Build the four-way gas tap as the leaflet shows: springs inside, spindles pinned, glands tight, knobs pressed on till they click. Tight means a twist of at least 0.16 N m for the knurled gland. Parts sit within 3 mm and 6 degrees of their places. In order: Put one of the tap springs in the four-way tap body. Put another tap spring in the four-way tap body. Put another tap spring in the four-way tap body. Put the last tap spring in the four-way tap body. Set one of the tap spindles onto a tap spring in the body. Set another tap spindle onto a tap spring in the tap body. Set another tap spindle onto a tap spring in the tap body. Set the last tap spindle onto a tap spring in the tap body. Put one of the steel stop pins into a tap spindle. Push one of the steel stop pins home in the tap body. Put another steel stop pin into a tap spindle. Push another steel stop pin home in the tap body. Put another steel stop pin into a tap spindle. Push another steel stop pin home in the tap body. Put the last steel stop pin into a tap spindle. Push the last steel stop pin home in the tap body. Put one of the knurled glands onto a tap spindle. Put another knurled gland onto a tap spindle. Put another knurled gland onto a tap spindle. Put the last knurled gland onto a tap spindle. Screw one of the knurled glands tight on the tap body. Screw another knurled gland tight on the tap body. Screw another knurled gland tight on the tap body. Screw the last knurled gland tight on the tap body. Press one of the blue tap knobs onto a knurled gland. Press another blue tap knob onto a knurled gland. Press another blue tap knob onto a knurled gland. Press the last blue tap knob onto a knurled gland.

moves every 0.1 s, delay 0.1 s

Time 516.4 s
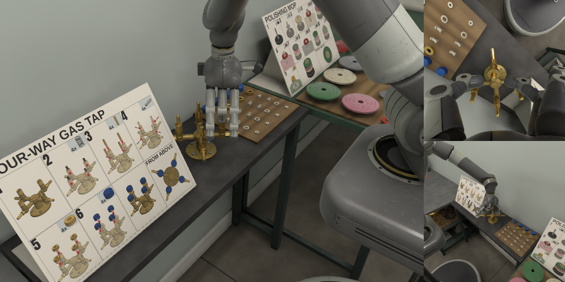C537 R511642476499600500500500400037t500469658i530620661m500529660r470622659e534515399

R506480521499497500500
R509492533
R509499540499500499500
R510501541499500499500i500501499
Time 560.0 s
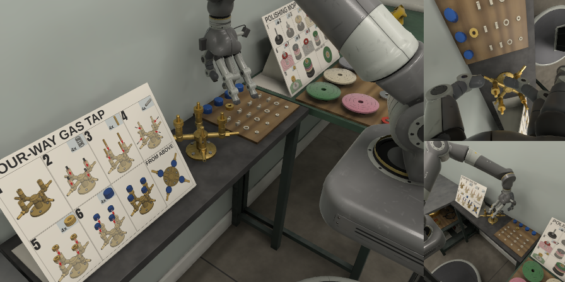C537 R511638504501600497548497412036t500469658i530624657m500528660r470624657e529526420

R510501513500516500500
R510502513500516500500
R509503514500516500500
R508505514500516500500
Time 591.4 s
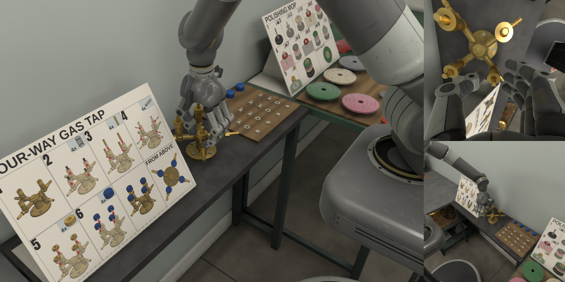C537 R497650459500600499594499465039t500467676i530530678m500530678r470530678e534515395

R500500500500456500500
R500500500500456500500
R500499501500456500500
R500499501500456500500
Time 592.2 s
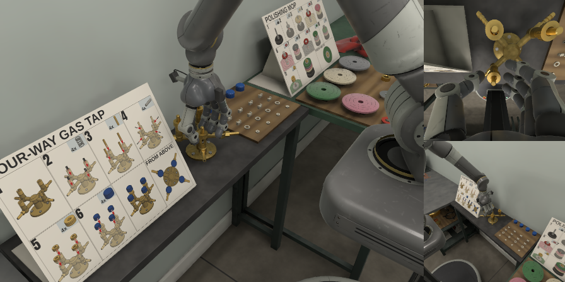C537 R497650459501600501551499586039t500467676i530530678m500530678r470530678e541511405

R500500500499456500500
R499499501499456500500
R500499501500458500500
R500500500500466501500
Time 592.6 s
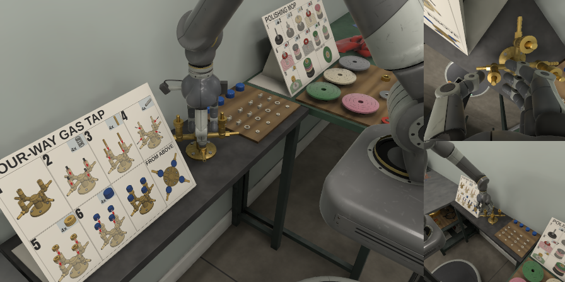C537 R497650459501600501484499599039t500467676i530530678m500530678r470530678e545509410

R500500499500477500500
R500500500500489500500
R500500500500497500500
hold
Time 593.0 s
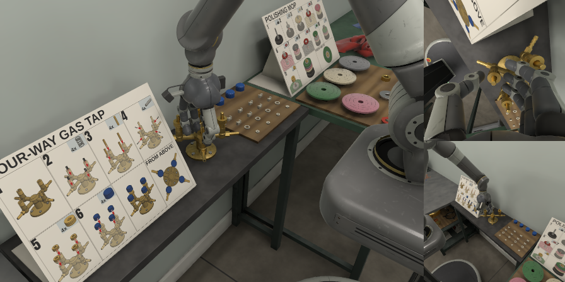C537 R497650459500600501456499590039t500467676i530530678m500530678r470530678e546509412

Rt500505500i500495500m500494500r500495500
Rt500511500i500490500r500489500
Ri500494500m500494500r500495500
Rt500505500i500495500m500494500r500494500
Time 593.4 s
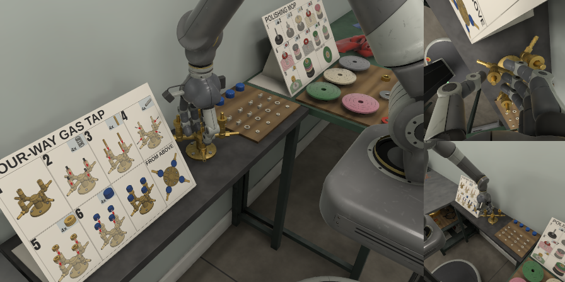C537 R497650459501600501456499590027t500474676i530523678m500525678r470523678e546509412

Rt500501500i500500499m500499500r500499500
Rt500503498i500499499m500498499r500498499
Rt500507497i500498499m500497498r500497499
Rt500508497
Ri500497500m500496499
Rr500498499
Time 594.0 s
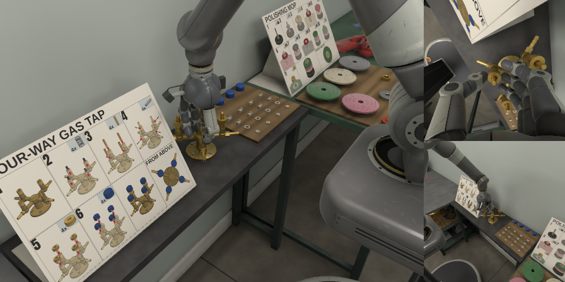C537 R497650459501600501456499590025t500475675i530520677m500524678r470519677e546509412

Rt500507498m500495499
hold
Ri500499500
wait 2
R499499501500507500500
R499499501500516500500
R500500501500525500500e491503487
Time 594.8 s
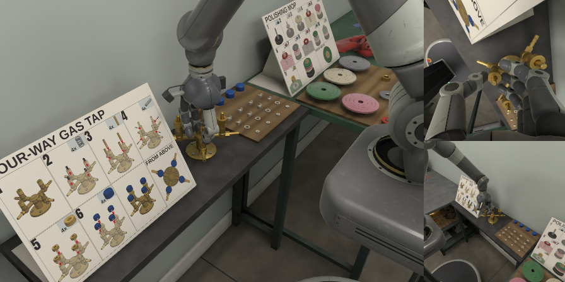C537 R497650459501600501463499593025t500475676i530518677m500523678r470518677e545509411

R500500501500532500500
R500500501500535500500
R500500501500535501500m500495499
R500500501500535500500
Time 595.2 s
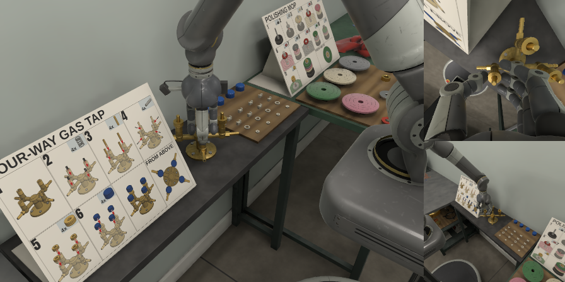C537 R497650459501600500511500599024t500475676i530518677m500523678r470518677e542510406

R500500501500535500500t500508498
R500500501500535500500r500499500
R501500501500535500500
R501500501500535500500m500494498
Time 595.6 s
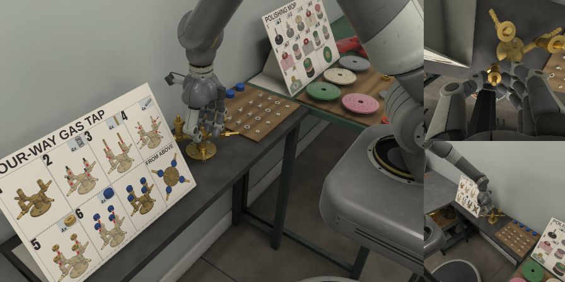C537 R497650459501600500560500580024t500476676i530518677m500523678r470518677e539512402

R501500501500535500500
R501500501500535500500
R501500501500535499500
R502500501500535499500
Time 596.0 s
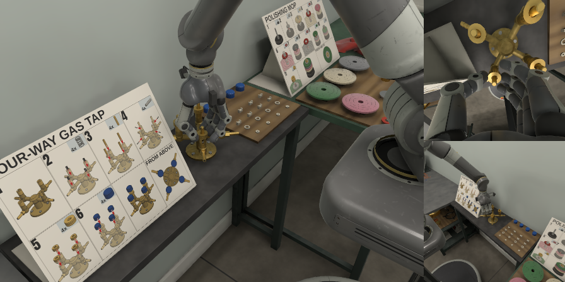C537 R497650459500600499593500538024t500476676i530518677m500523678r470517677e536514398

R502500500500535500500
R502500500500535500500
R502501500500535500500
R502501500500534500500
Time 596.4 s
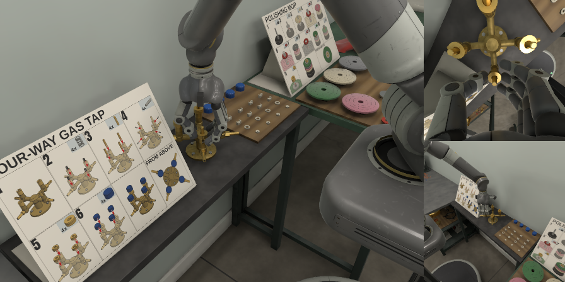C537 R497650459500600499599500485024t500476676i530518677m500523678r470517677e533515394

R502500500500535500500
R502501500500535499500
R502501499500535499500
R501500499500535500500
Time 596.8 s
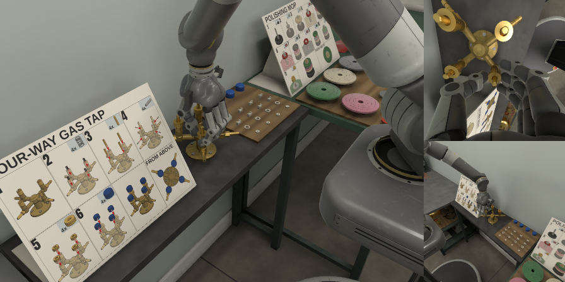C537 R497650459500600499577500436024t500476676i530518677m500523678r470517677e530518390

R502500499499535500500
R501501499499535500500
R501501499500535500500
R501500499500535499500
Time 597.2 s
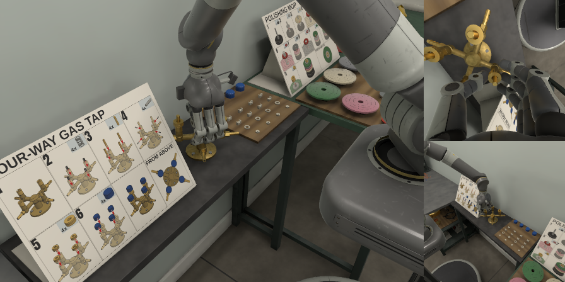C537 R497650459499600499533500406024t500476676i530518677m500524678r470517677e527520387

R501500499499534500500
R501501498500534500500
R501500498500535500500
R500500498499535500500
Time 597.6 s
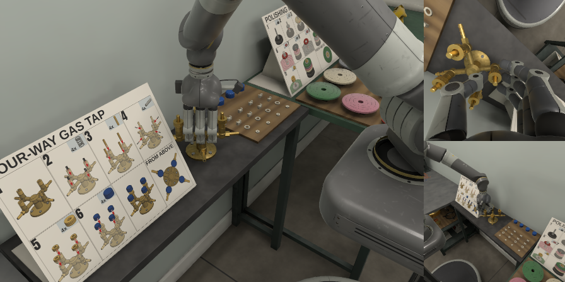C537 R497650459499600500480500402024t500476676i530518677m500524678r470517677e525523383

R500501499499534500500
R500501499500534500500
R500500498500535500500t500507498
R499500499499535500500
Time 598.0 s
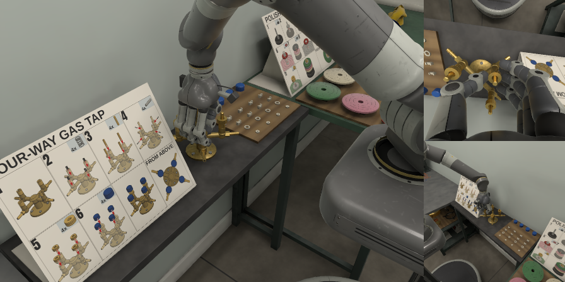C537 R497650459498600501432499426024t500476676i530518677m500524678r470517677e523526381

R499501499499534500500
R499500499500534500500
R499500499500534500500
R499501499500535500500
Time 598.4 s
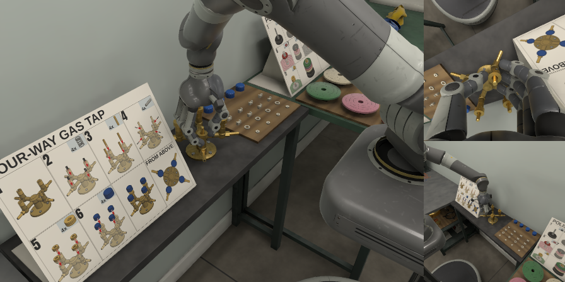C537 R497650459499600501404499471024t500476676i530518677m500524678r470517677e521528379

R499501500500535500500
R499500500500534500500
R499500500500534500500
R499501500500535500500
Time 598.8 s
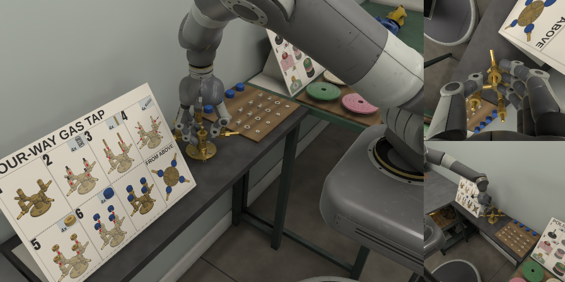C537 R497650459500600501403499525024t500476676i530518677m500524678r470517677e519531377

R498500500500533501500
R499500500500526501500
R499501501500519500500
R499501501500510500500
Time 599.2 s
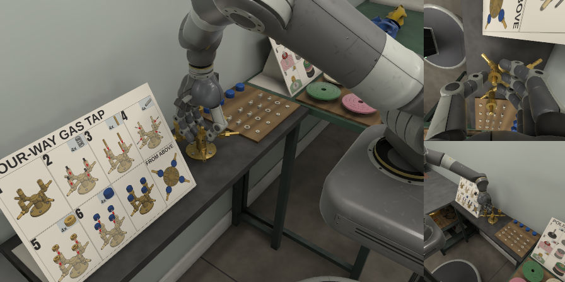C537 R497650459500600502424499565024t500476676i530518677m500524678r470517677e519532376

R499500501500503500500
hold
hold
Rt500505498m500495499
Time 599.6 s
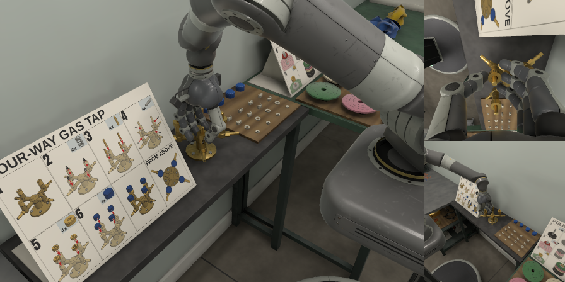C537 R497650459500600501428499569025t500475676i530518677m500524678r470517677e518532375

Rt500502500m500498500
Rt500499500i500501500m500501500r500501500
Rt500498500i500503500m500502500r500503500
Rt500497500i500504500m500504500r500504500
Rt500496500i500505500m500505500r500505500
Rt500493500i500508501m500505500r500509501
Rt500494499i500508501r500508501
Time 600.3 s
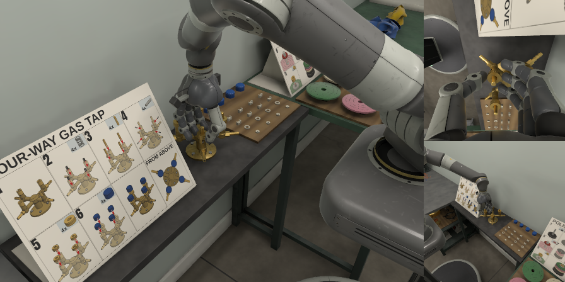C537 R497650459500600502428499569033t500472676i530523677m500528678r470522677e518532376

Rt500497499r500507501
hold
R500500500500499500500
R500500500500491500500
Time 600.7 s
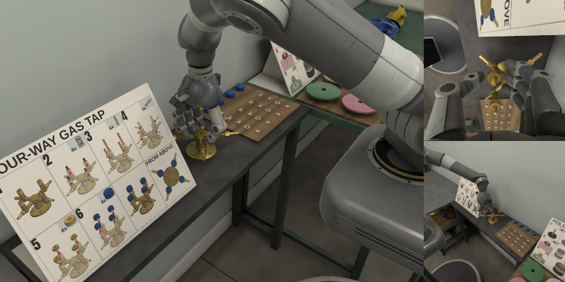C537 R497650459500600502427499569039t500468676i530529678m500530678r470529678e518532376

R500500500500480500500e500499501
R500500499500468500500
R500500499500459500500
R500500500500456500500
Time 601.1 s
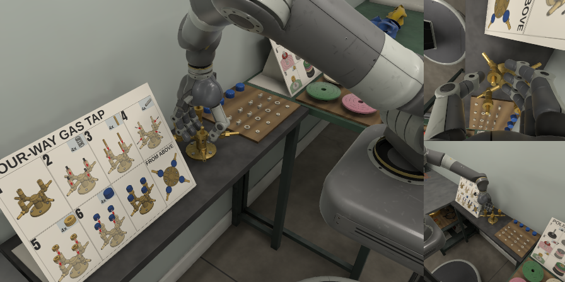C537 R496650459500600502407499537039t500468676i530529678m500530678r470529678e519531377

R500500500500456500500
R500500499500455500500
R501500499500455500500
R501499500500456500500
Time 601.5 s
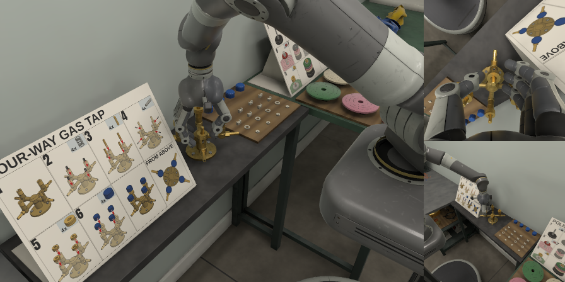C537 R496651459499600501405499468039t500468676i530529678m500530678r470529678e521528379

R501499500500456500500e503496504
R500500500500455500500
R500500500500455500500
R500500500500456500500
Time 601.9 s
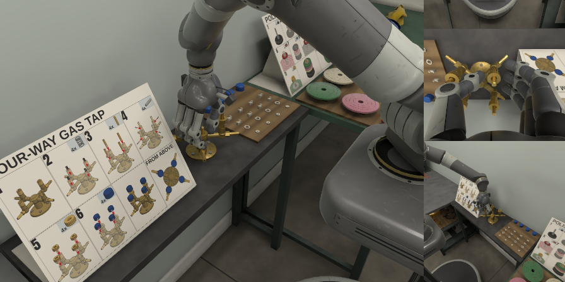C537 R497650458499600500448499415039t500468676i530529678m500530678r470529678e523525382

R501500500501456500500
R500499500501456500500
R501499500500455500500
R501500500500455500500
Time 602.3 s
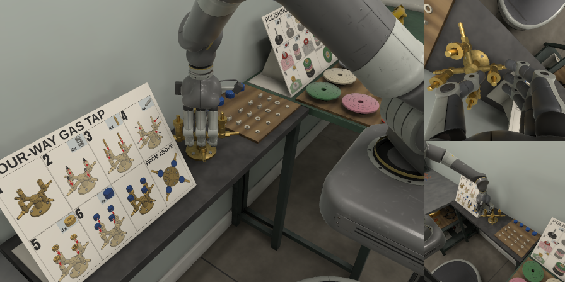C537 R497650458499600499514499401039t500468676i530529678m500530678r470529678e526522385

R500500500500456500500
R500500500500456500500
R500500500500455500500
R501500501500456500500
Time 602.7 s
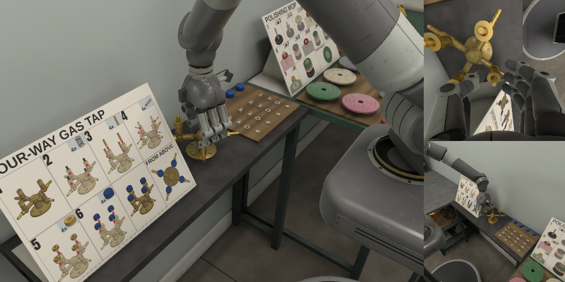C537 R497650459500600499575499434039t500468676i530529678m500530678r470529678e529518390

R500500500500456500500
R500500500500455500500
R500499501500456501500
R500499500500456501500
